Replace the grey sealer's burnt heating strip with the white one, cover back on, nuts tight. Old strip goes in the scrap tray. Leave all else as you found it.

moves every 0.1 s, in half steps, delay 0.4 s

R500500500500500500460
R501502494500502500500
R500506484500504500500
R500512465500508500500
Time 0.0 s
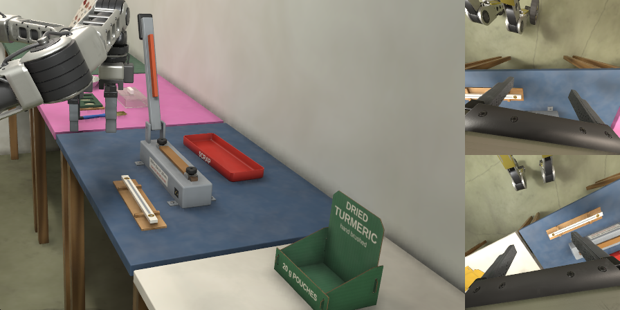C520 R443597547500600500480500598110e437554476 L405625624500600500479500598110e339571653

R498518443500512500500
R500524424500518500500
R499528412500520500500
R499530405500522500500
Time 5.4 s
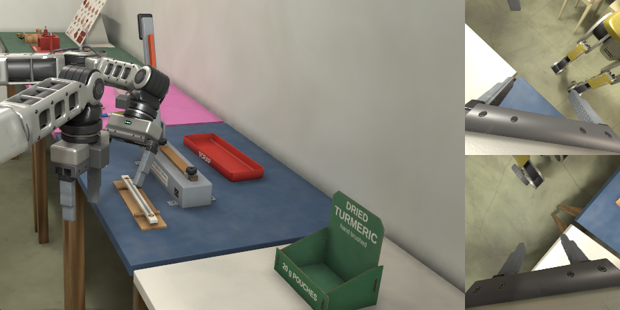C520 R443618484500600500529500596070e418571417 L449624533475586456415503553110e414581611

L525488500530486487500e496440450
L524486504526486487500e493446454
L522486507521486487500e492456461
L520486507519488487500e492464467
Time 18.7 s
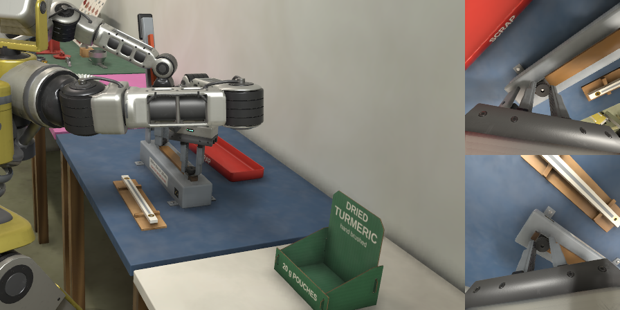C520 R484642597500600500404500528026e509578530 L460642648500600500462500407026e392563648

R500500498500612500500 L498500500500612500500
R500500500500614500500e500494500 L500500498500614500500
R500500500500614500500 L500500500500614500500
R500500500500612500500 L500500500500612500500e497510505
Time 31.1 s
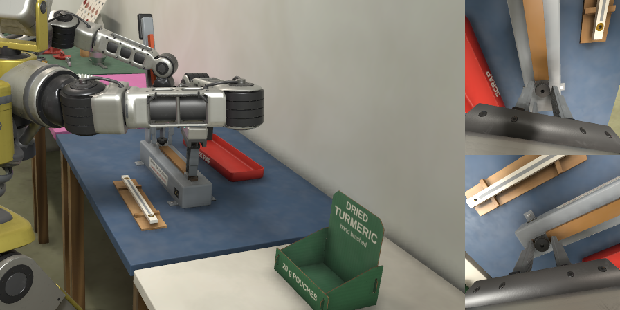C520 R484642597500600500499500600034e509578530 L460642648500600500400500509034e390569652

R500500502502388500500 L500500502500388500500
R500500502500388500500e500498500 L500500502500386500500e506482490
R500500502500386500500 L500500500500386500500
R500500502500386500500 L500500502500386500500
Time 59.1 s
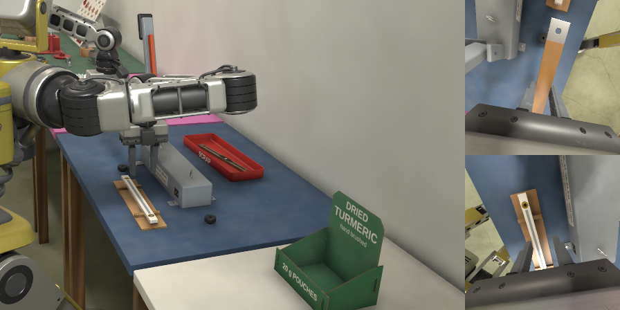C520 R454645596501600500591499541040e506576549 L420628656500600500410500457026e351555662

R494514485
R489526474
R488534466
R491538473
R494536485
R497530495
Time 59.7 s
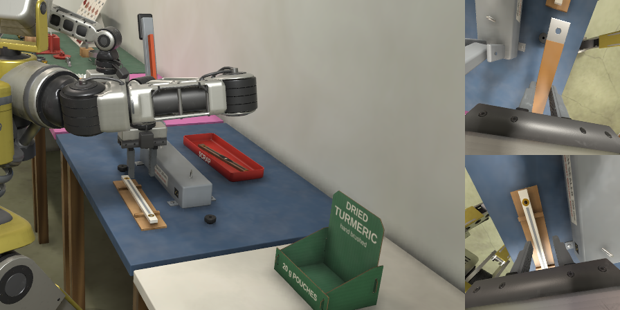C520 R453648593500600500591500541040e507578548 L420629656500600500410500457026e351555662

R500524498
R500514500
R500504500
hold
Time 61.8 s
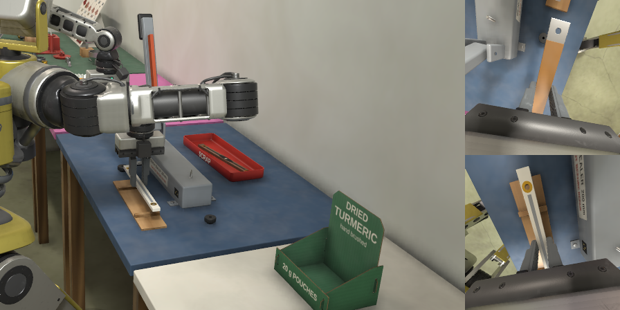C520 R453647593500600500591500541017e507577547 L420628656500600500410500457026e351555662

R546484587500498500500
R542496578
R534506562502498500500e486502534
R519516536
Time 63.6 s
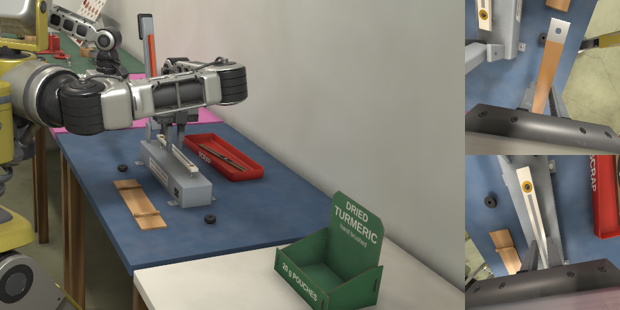C520 R470640626500600500590500543017e502576561 L420629656500600500410500457026e351555662

R500510500
R500510500
R500510500
R500508500
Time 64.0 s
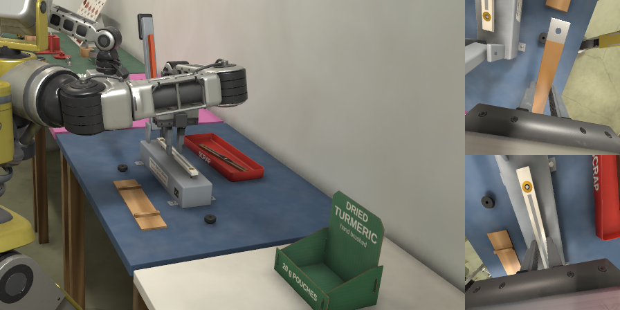C520 R470642626500600500590500543017e502577561 L420629656500600500410500457026e351555662

R500508500
R500508500
R500506500
hold
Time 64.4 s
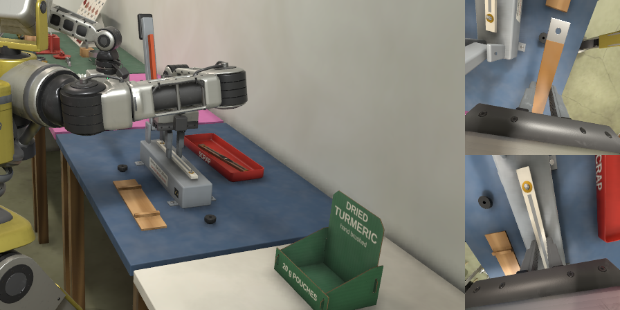C520 R470644626500600500590500543017e502578562 L420629656500600500410500457026e351555662

hold
R500500500500500500519
hold
hold
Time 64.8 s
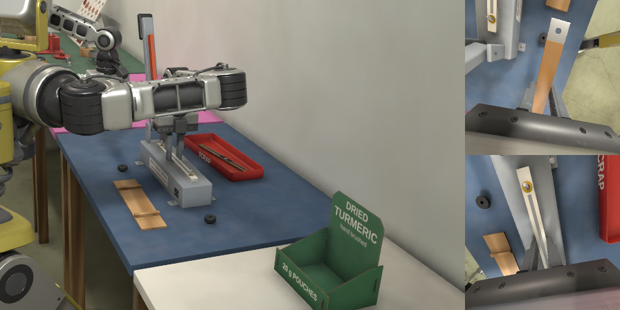C520 R470646626500600500590500543017e502578562 L420628656500600500410500457026e351555662

hold
R500498500
R498488500
R500476498500500500508
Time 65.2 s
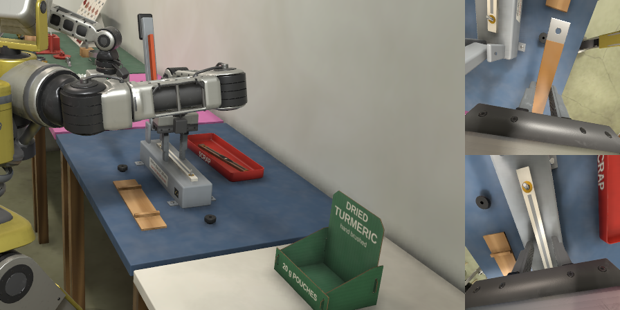C520 R470646626500600500590500543036e502578562 L420629656500600500410500457026e351555662

R505462488500494500500
R512458474500488500500
R521472452500478500500
R531490433500468498500 L501500498
R535500425500464500500 L506500490
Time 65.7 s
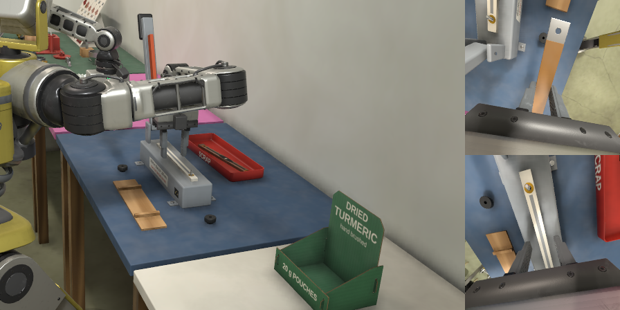C520 R471641625500600500590500544044e502576560 L420629656500600500410500457026e351555662

R535500425498464500500 L513502476
R535500423498464500500 L526504455
R535500423500464500500e508500416 L538506435
R537500423500464500500 L546508421
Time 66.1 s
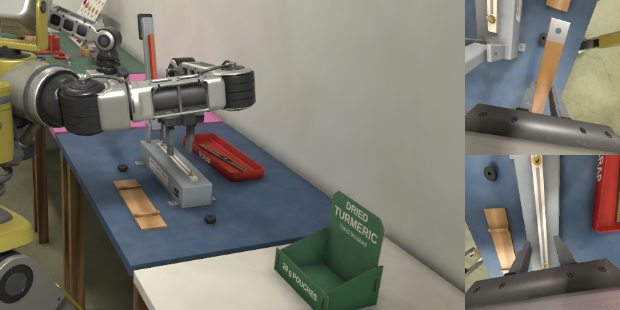C520 R477637612500600501578499562044e507575547 L420629655500600500410500457026e351555662

R535500425498464500500 L551510413e572488474
R535500425498464500500 L554510409500500498500e576488467
R535500425500464500500 L554508410
R535502425500464498500 L555508412
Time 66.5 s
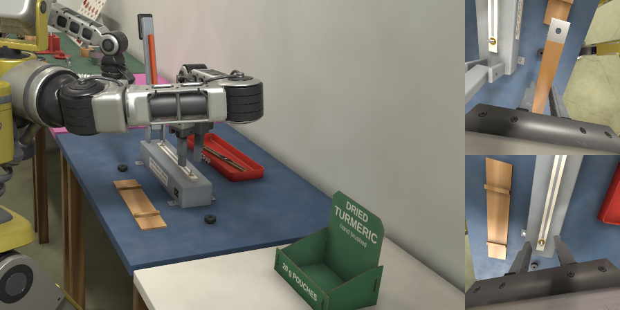C520 R484637596500600501559499581044e509576528 L428630643499600500410499457026e362554660

R532506428500464498500 L560510417
R528516438498464500500 L575510436
R524526449498464500500 L591508461e578522450
R518540465498464500500 L599506492
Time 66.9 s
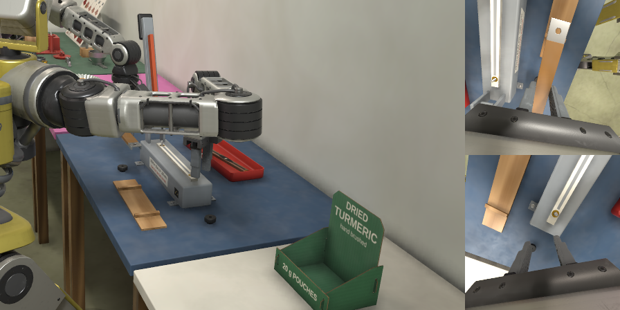C520 R492637580500600501535499594044e507580509 L440632624500600500410500457026e379552653

R511548477500466500500 L598506513
R505544488500476500500 L588510524
R501532496500484500500 L572512524
R500516500 L541516517
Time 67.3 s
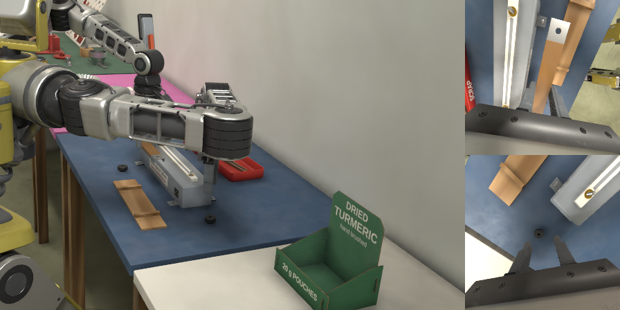C520 R497643569500600500509500600044e503583497 L458634615500600500410500457026e395557643

L517518510
L503514505
hold
L500500500
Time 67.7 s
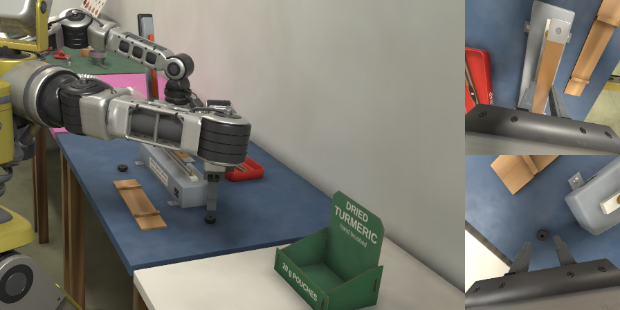C520 R498650567500600500496500600044e502584496 L473637619500600499410500457026e405566636

hold
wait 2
L500502502
L499504502500498500500
L498508500
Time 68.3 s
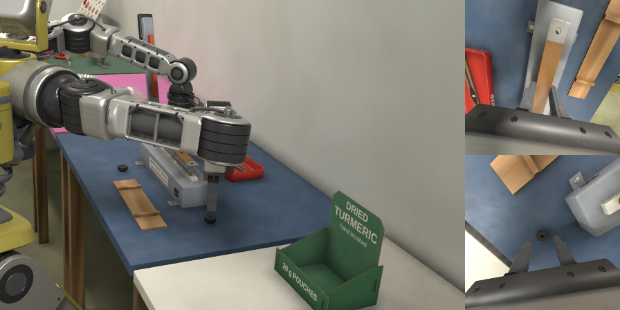C520 R498650567500600500496500600044e502584496 L474638619500600500410500457026e405568636

L500508500
L500510500
L500510500
L500510500
L500510500
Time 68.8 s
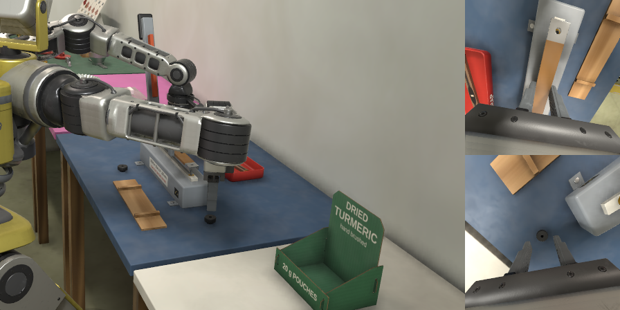C520 R498650567500600500496500600044e502584496 L474640619500600500410500456026e405568636

L500510500
L500510500
L500510500
L500510500
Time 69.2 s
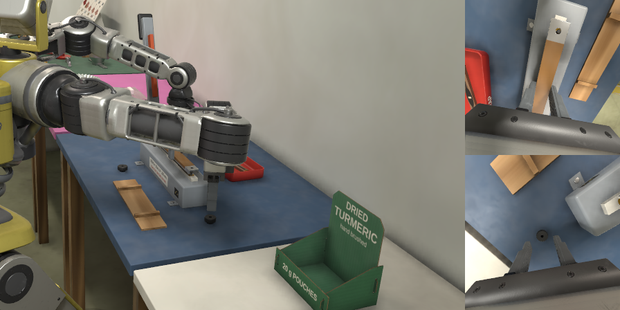C520 R498650567500600500496500600044e502584496 L474642619500600500410500456026e406570636

L500510500
L500508500
L500504500
hold
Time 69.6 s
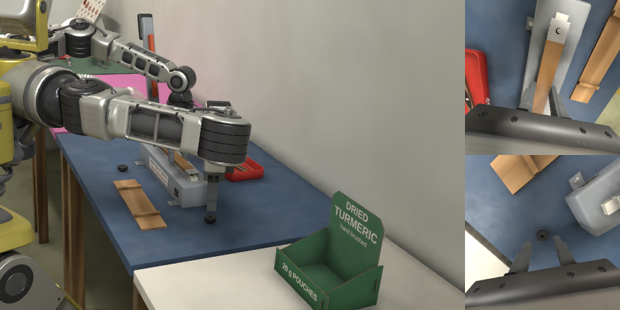C520 R498650567500600500496500600044e502584496 L474644619500600500410500456026e406571636

hold
R500500500500494500500 L500502500500500500518
R500500500500488500500 L500500500
R500500500500480500500 L500488500e499486496
R500500500500474500500 L498472500
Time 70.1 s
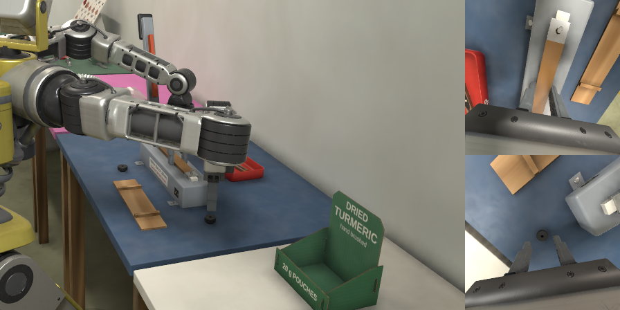C520 R498650567500600500496500600044e502584496 L474645619500600500410500456026e406571636

R500500500500468500500 L483462508
R500500500500466500500 L463460517
R500500500500466500500 L433472531
R500500500500466500500 L411488540
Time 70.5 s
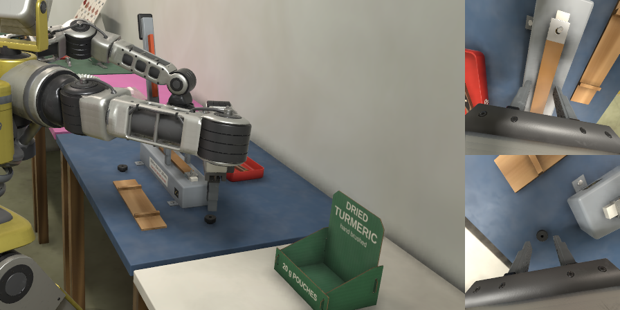C520 R498650567500600500485500599044e502584496 L474644619500600500410500456044e406569635

R500500500500466500500 L400498547e417466564
R500500500500468500500 L400502547e414468554
R500500500500468500500 L404510544e417480547
R500500500500470498500 L411524540e426494541
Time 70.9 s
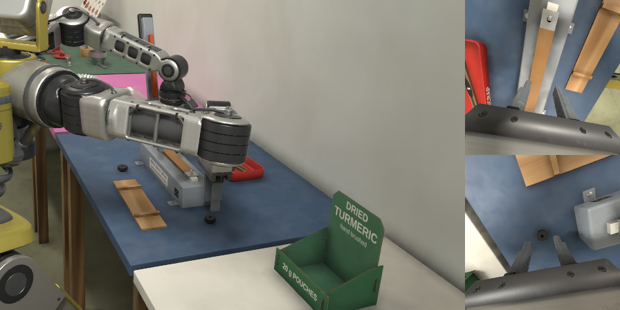C520 R498650567500600500461500592044e502584496 L463637624501600500410501456044e394562646

R500500500500478498500 L437542530
R500500500500486500500 L463554517
L483550506
R500500500500498500500 L495536503
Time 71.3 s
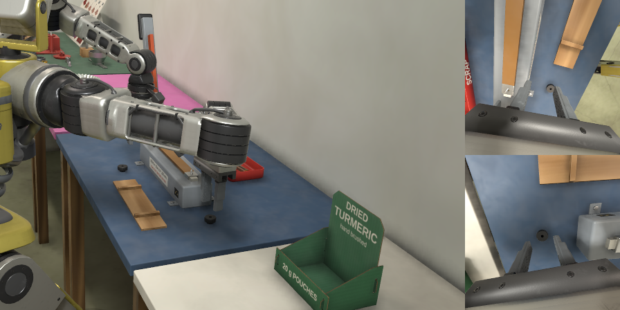C520 R498650567500600500440500580044e502585496 L442638633501600500410501456044e376557656

L500518500
hold
hold
L500500500
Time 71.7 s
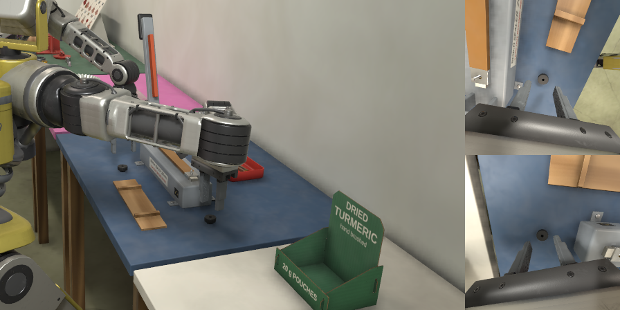C520 R498650567500600500433500574044e502584496 L435648637500600500410500456044e374561659

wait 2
R500512500 L500512500
R500524498 L498524500
R500534500 L498534500
R500538500 L500538500
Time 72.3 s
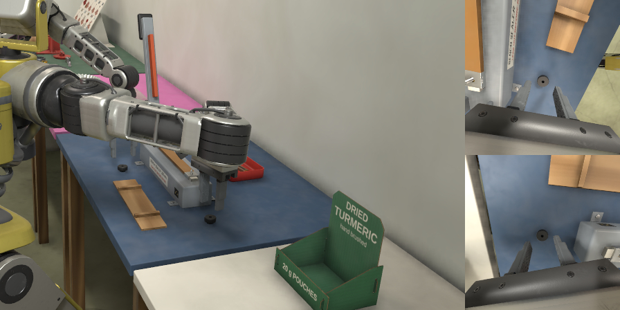C520 R498650567500600500432500574044e502585496 L435650637500600500410500456044e375562659

R500536500 L500536500
R500528500 L500528500
R500514500 Le504502499
L500504500
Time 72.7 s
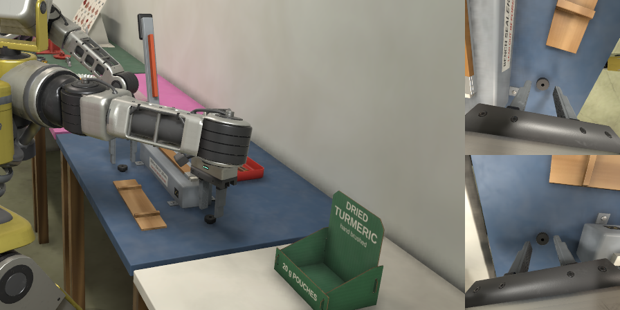C520 R498656567500600500433500574044e503585497 L435656637500600500410500456044e376566659

hold
R500500500500500500480 L500500498500500500479
hold
L500500500
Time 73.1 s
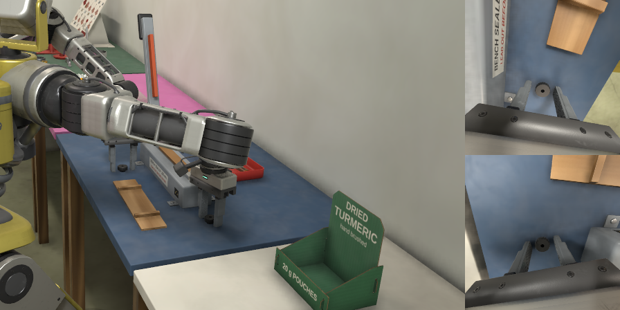C520 R498660567500600500432500574044e503586497 L435660637500600500410500456044e377567659

hold
hold
hold
R500490500500496500500 L500488500500496500500
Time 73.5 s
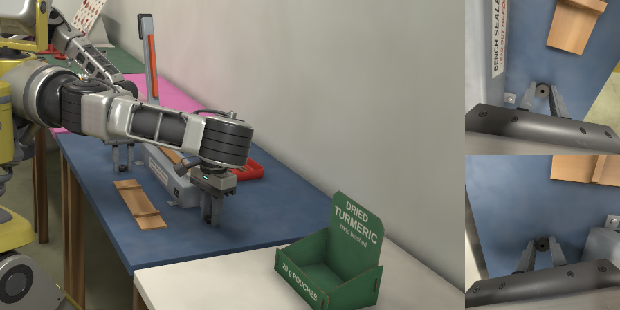C520 R498660567500600500432500574027e503586497 L435660637500600500410500456027e377567659

R500474500500494500500 L500472500500488500500
R500450500500488500500 L500446500500478500500
R499432502500480500500 L502428501500470500500
R493420514500474500500 L510424506500466500500e487454489
R487418530500470500500e513478528 L518432508500464500500e496472491
R477436555498468500500e525470558 L534446514500464500500e511478485
